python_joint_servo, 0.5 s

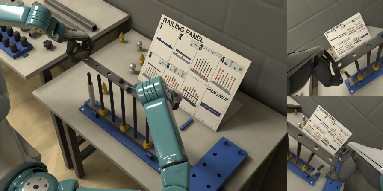R joints 100 57 -65 114 71 -87 56, 539 -243 268, -3 10 -99, 100 -1 -3, 15, tips 17 26 107, 18 66 108, 6 45 63. L joints 120 48 -92 114 77 -70 75, 541 137 269, -3 -25 -97, -100 1 3, 15, tips 17 -26 107, 17 -67 108, 6 -45 63. Torso joints 217. Base. Camera -40 -687 1117, 51 47 -73, 68 -74 0
right.servo_j([1.738, 1.001, -1.135, 1.996, 1.247, -1.526, 0.981])
right.gripper.move(0.015)
right.move_thumb(0.017, 0.026, 0.107)
right.move_index(0.018, 0.066, 0.108)
right.move_middle(0.006, 0.045, 0.063)
left.servo_j([2.099, 0.838, -1.611, 1.995, 1.346, -1.217, 1.310])
left.gripper.move(0.015)
left.move_thumb(0.017, -0.026, 0.107)
left.move_index(0.017, -0.067, 0.108)
left.move_middle(0.006, -0.045, 0.063)
torso.move(0.217)
base.move(0.000, 0.000, 0.000)

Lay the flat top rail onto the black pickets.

right.servo_j([1.661, 1.026, -1.163, 2.038, 1.180, -1.460, 1.008])
right.gripper.move(0.000)
right.move_thumb(0.018, 0.037, 0.103)
right.move_index(0.020, 0.055, 0.102)
left.servo_j([2.053, 0.853, -1.664, 2.037, 1.257, -1.160, 1.361])
left.gripper.move(0.000)
left.move_thumb(0.018, -0.037, 0.103)
left.move_index(0.019, -0.056, 0.103)
torso.move(0.216)
